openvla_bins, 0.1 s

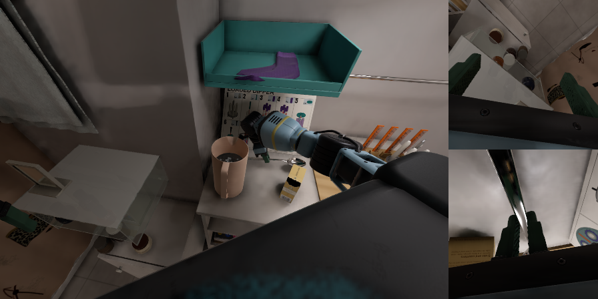R 195 41 798, 41 69 60, 19 -71 68, 12. L -454 170 340, 0 70 71, -93 26 -26, 110. Base. Camera 642, 0 -70 -71

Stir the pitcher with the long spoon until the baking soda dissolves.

128 128 128 128 128 128 1 128 128 128 128 128 128 255 128 128 128
